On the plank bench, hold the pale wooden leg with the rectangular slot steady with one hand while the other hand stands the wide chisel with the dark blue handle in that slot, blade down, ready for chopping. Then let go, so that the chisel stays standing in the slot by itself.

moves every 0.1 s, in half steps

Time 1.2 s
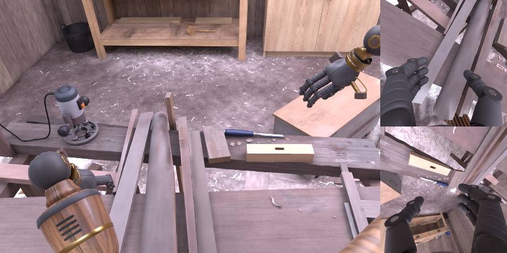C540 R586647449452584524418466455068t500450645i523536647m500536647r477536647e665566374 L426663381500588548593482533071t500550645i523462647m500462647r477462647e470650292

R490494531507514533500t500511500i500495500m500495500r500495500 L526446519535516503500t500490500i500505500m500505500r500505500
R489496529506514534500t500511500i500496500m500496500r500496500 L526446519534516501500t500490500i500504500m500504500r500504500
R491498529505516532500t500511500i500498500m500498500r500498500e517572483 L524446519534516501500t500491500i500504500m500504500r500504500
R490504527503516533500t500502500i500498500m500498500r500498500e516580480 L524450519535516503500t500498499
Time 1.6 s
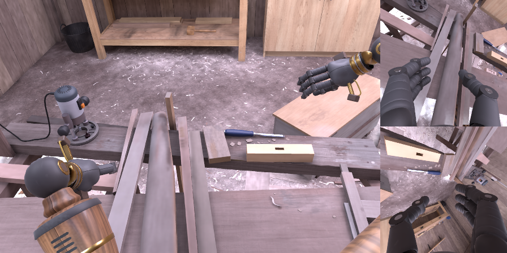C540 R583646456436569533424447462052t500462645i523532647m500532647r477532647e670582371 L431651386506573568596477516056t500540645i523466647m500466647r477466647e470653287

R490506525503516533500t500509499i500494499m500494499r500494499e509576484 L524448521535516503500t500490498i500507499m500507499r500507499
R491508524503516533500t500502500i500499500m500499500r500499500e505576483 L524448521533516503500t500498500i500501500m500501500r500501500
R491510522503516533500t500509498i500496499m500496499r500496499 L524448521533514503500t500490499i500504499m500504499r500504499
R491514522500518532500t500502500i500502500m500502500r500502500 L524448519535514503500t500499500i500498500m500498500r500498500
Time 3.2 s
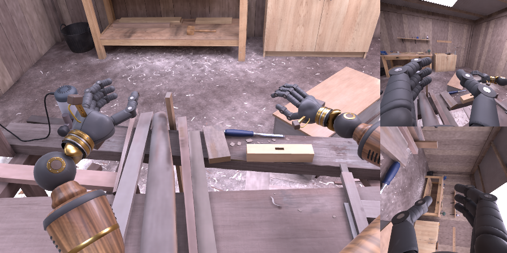C540 R564666471433506574490401499045t500467645i523530646m500530646r477530646e646649353 L454604406545485588589504455050t500535645i523468646m500468646r477468646e472651291

R447536506486520528500 L525448523535516503500
R443536507486520526500 L523448524533514503500
R441536508485520524500 L523448524533514503500
R448530508486518520500 L522454520529514503500
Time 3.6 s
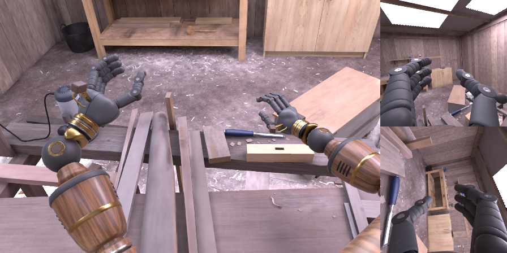C540 R551674473444503582510401510045t500467645i523530646m500530646r477530646e627660350 L459592411555465576584518448050t500535645i523468646m500468646r477468646e472644300

R458520508488516515500 L516464516522510503500
R467514509489514510500 L515472512520508502500
R470512512490512508500 L515472512518508502500
R481510530487518507500 L515468514520510502500
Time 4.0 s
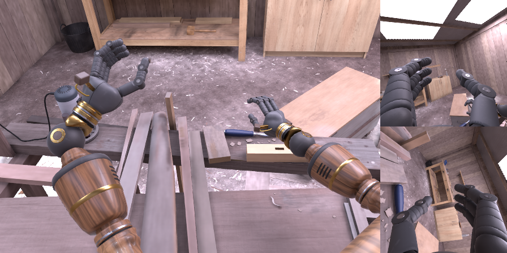C540 R544677476453505588520403516045t500467645i523530646m500530646r477530646e614663350 L463585414560455566580528446050t500535645i523468646m500468646r477468646e472638306

R494502555484526503500 L517464517522510501500
R508496571482530498500 L514470516518508502500
R523490577481530494500 L510480509511506502500
R528486575478530493500 L505490502507504502500
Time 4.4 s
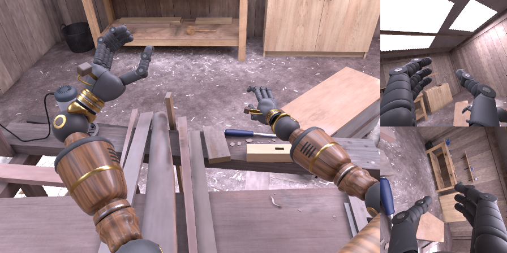C540 R548676493473518595523406525045t500467645i523530646m500530646r477530646e603659359 L465579417564449557576535445050t500535645i523468646m500468646r477468646e471630312

R528486567477528493500
R524486555473524495500
R521486548470522493500
R514484540468520494500
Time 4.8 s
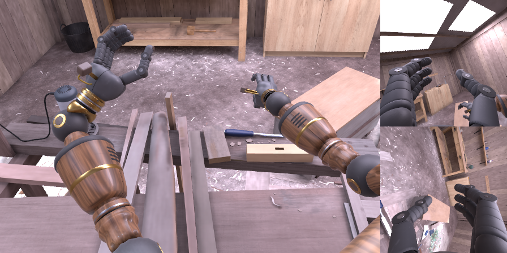C540 R553674505492539592524411540045t500467645i523530646m500530646r477530646e594650372 L465579417565448556576536445050t500535645i523468646m500468646r477468646e470629312

R509484531468516494500
R503482520466512495500
R500480511463508498500
R492476503464504500500
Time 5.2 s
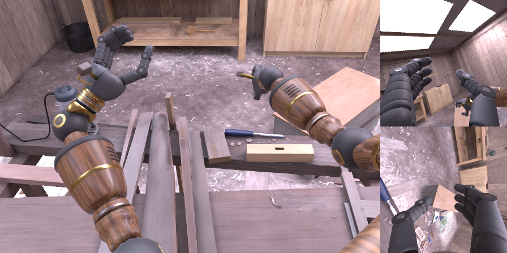C540 R553670509500562579526424559045t500467645i523530646m500530646r477530646e587637382 L465579417565448556576535445050t500535645i523468646m500468646r477468646e470629312

R488472496464502500500
R483468487462498501500
R479464482463494502500 L500498500
R476460474465492504500
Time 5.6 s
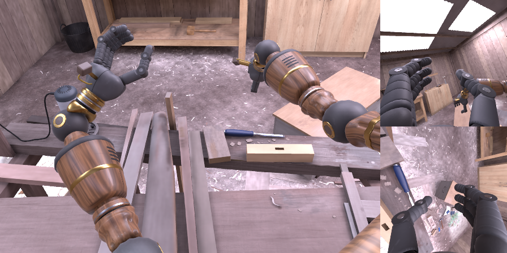C540 R549664505497581559525443579045t500467645i523530646m500530646r477530646e581623390 L465579417565448556576535445050t500535645i523468646m500468646r477468646e470629312

R472456469465490504500
R471452466466486506500
R470448464468484507500
R475454466473486507500
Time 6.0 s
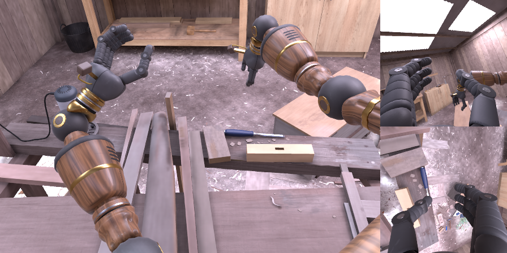C540 R543654497489592537517465592045t500467645i523530646m500530646r477530646e578609394 L465579417565448556576535445050t500535645i523468646m500468646r477468646e470629312

R482462472479488505500
R492478482488494502500
R497492492496498501500
hold
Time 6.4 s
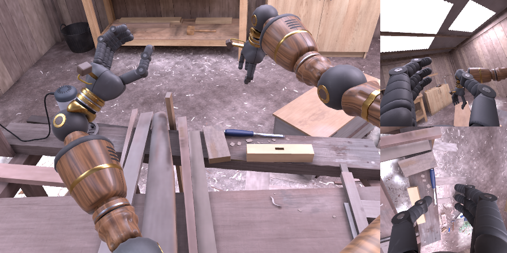C540 R541650494485594530514472595045t500467645i523530646m500530646r477530646e577603396 L465579417565448556576535445050t500535645i523468646m500468646r477468646e470629312

R501498502
hold
hold
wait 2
L502500499
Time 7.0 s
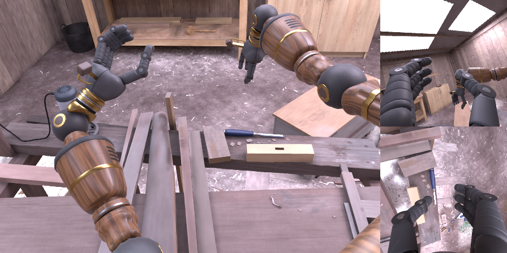C540 R540650494485594530514472595045t500467645i523530646m500530646r477530646e577603396 L465579417565448556576535445050t500535645i523468646m500468646r477468646e470629312

R502506499 L502506499
R501516497e500516500 L499514498e502518499
R499526498e500528500 L499524498e500530500
R500534500e500536500 L500534500e500540500
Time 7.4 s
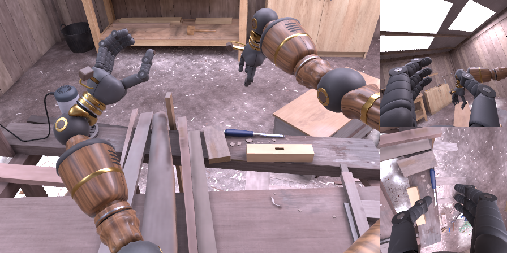C540 R541654494485594529514472595045t500467645i523530646m500530646r477530646e577606396 L465583416565448556576535445050t500535645i523468646m500468646r477468646e470632312

R501540502e500540500 L501540502e502542499
R500548500e500544500 L500548500e502546499
R500552500e500546500 L500552500e501546497
R501550497e500546500 L499550498e501546497
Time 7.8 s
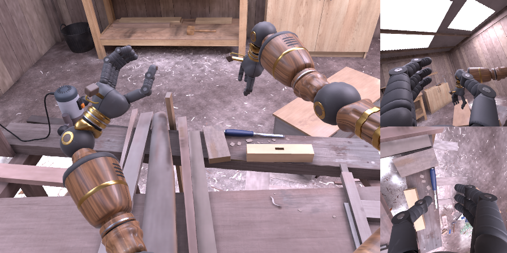C540 R541664494485594530514472595045t500467645i523530646m500530646r477530646e577616396 L465593417565448556576535445050t500535645i523468646m500468646r477468646e470642312

R501542497e500544500 L501542497e502544499
R500538500e500540500 L501540497e502542499
R500538500e500540500 L502538499e500542500
R499542498e500542500 L500542500e500544500
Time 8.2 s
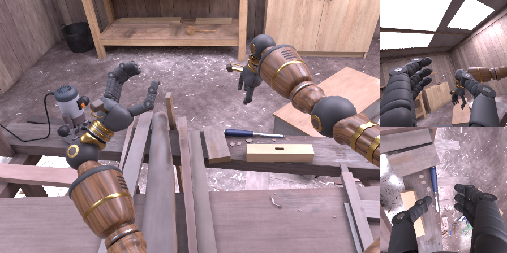C540 R541674494485594530514472595045t500467645i523530646m500530646r477530646e577625396 L466603417565448556576535445050t500535645i523468646m500468646r477468646e471651312

R499544498e500544500 L500544500e500544500
R500540500e500542500 L500540500e500544500
R502542499e500544500 L500542500e502544499
R502540499e500544500 L501540497e502544499
